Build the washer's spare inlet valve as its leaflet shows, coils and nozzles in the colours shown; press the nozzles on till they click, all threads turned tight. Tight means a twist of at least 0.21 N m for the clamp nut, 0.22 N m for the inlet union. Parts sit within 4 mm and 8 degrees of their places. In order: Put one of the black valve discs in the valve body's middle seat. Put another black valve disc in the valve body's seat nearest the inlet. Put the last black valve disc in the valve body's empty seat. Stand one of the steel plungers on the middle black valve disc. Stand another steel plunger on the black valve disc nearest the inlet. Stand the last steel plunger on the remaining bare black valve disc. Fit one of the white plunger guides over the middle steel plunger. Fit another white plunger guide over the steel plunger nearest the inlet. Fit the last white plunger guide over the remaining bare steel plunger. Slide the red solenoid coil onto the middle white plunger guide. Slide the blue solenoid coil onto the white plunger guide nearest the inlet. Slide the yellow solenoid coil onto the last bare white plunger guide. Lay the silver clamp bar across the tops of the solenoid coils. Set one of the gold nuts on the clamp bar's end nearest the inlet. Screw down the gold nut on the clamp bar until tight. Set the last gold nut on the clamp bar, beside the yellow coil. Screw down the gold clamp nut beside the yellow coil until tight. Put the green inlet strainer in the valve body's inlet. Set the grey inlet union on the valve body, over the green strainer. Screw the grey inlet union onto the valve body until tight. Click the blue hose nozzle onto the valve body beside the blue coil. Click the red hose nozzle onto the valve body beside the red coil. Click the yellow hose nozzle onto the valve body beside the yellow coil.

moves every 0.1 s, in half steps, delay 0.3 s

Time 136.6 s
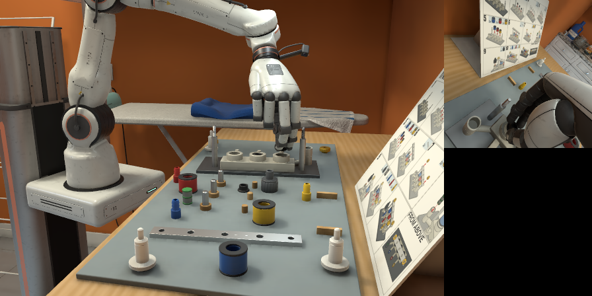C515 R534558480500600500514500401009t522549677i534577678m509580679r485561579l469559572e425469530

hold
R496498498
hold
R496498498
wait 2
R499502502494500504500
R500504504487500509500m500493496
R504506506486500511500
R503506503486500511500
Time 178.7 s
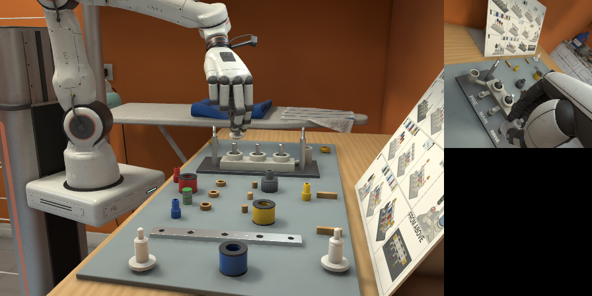C515 R509550500500600498527498404009t522550676i534580678m509580678r486558581l469558573e394467534

R520498465r499502499
R511504481
R504504491
hold
hold
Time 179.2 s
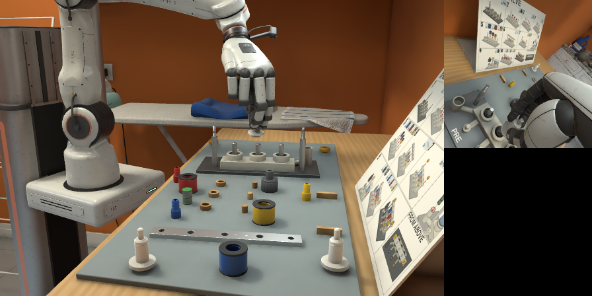C515 R519545484500600498527498404009t522550676i534580678m509580678r486560579l469559572e404466534

hold
hold
R499502502496500498500
R498508504493500497500
R496510505494500495500
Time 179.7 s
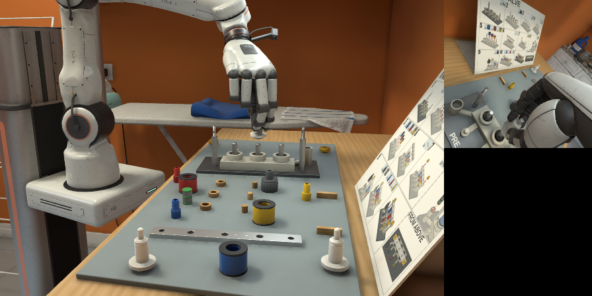C515 R520546482501600497527497404009t522550676i534580678m509580678r485561579l469559572e405466533

R496510505494498495500
R497510501
R498516499
R498522499
R498524499
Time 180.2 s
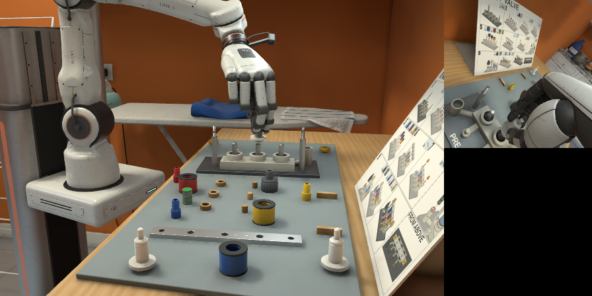C515 R520548483504600492528491404009t522550676i534580678m509580678r485561579l469559572e403466534

R498520499
R498514499500502500500
R498508499
hold
hold
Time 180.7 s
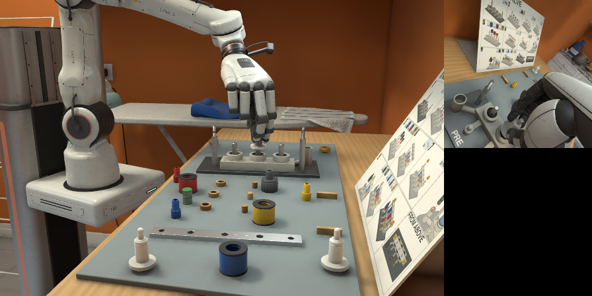C515 R520554483504600491528491405009t522550676i534580678m509580678r485561579l469559572e404466534

hold
hold
R497498501
R497500501
R497504501
R498508499
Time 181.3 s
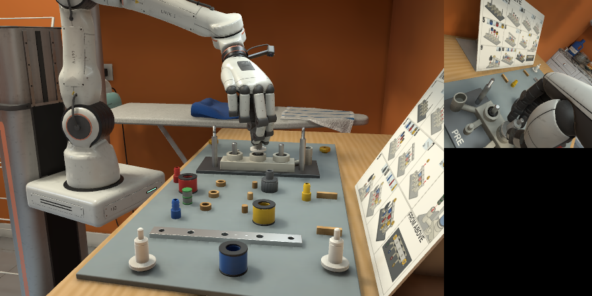C515 R520555483504600491527491404009t522550676i534580678m509580678r485561579l469559572e405466533

R498510499
R498510499
hold
hold
hold
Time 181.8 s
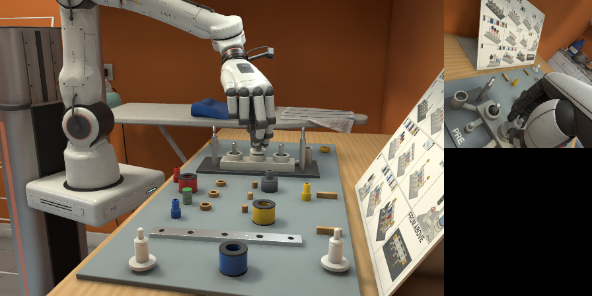C515 R519556483504600491527490404009t522550676i534580678m509580678r485561579l469559572e405466533

R498500499
R498492499
hold
hold
Rt502509498
hold
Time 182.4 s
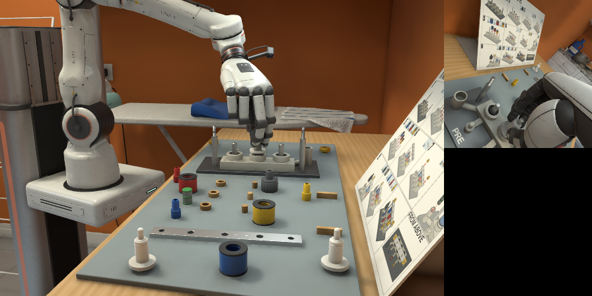C515 R519556483504600491527491404009t522550676i534580678m509580678r485561579l469559572e404466533

hold
R500498500
hold
R498506499
R498512499
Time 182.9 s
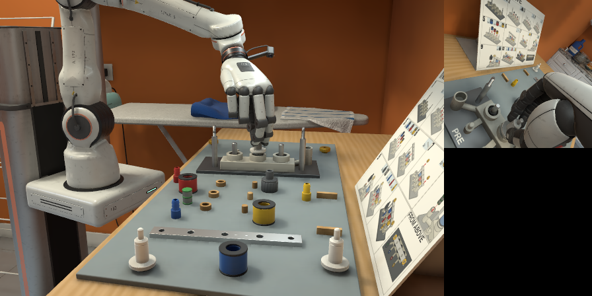C515 R519556483504600491527491404009t522550676i534581678m509580678r485561579l469559572e404466534

R498510499
hold
hold
Rt500505499i499497499m500498499
Rt500499500i500499500m500499500
Ri500501500m500501500
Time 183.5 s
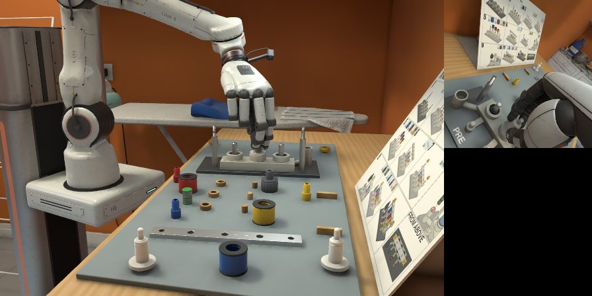C515 R519557483504600491527491404011t522549677i534581678m509580678r485561579l469559572e405466533

Rt500498500i500502500m500502500
Rt500498500i500503500m500503500
Rt500497500i500503500m500503500
Ri500503500m500504500
Rt500499500i500503500m500504500r500499502l500499502
Rr500498506l501498505
Rr500498505l502496506
Rr500498509l501498507
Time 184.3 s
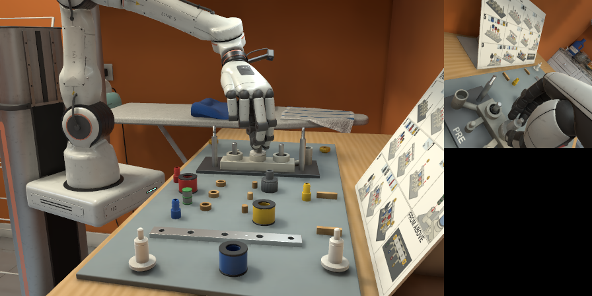C515 R519558483504600491527491404018t522546677i534585678m509585678r485561579l469559572e405466533

Ri499500500r500500505
Rt499500500r500501505l500500504
Rr500500503
Rl501500502
R498486499t500497500i500503500m500503500r500499502l501500502
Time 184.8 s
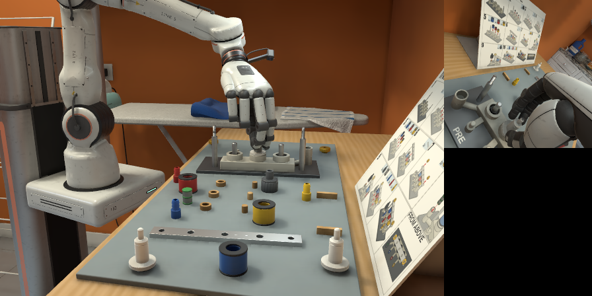C515 R519557483504600491527491404020t522546677i534587678m509587678r486558589l469556581e405466533

R498466499r500499502
R495446491
R486432474501500503500l500500501
R473438448
R462464425
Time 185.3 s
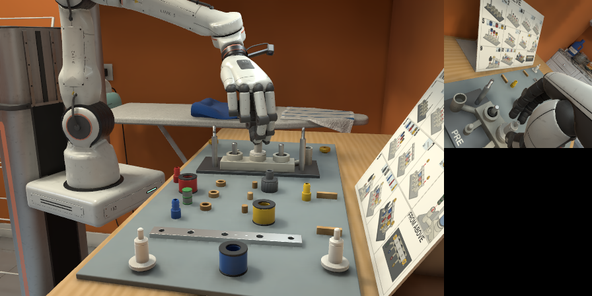C515 R519553483504600491527490404025t521543677i533589678m509590678r486558593l470556584e404466534

R454488408
R450500402500500500500
R451506400500500500500
R452508403500502500500
R452508403
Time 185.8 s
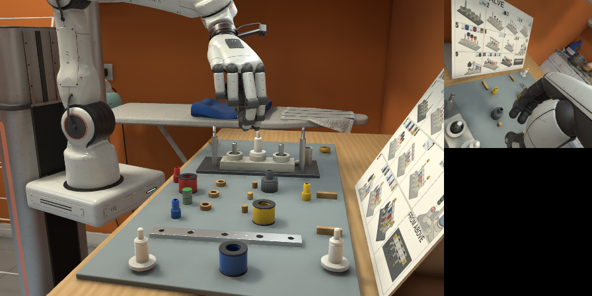C515 R509543463502600493528493404026t521543677i533590678m509590678r486557593l469556585e398466536

R450508402
R450508402497502501500
R451508400499502502500
R453508401
R451508400
